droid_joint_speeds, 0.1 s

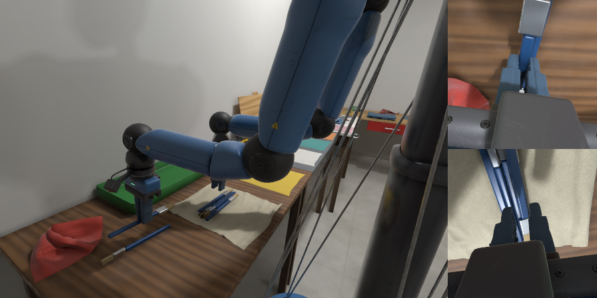R joints -34 5 89 0 -95 -55, 403 6 70, 0 1 -100, 100 -1 0, 19. L joints 8 5 89 0 -94 -105, 466 272 65, 0 1 -100, -99 11 0, 11. Torso joints 777. Base. Camera -2 626 456, 50 -80 -32, -84 -54 4

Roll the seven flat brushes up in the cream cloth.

[0.46, -0.12, 0.22, 0.00, -0.09, -0.45, 0.73, -0.34, -0.20, 0.28, -0.01, -0.06, 0.47, 1.00, 0.000, 0.000, 0.000, 0.00]
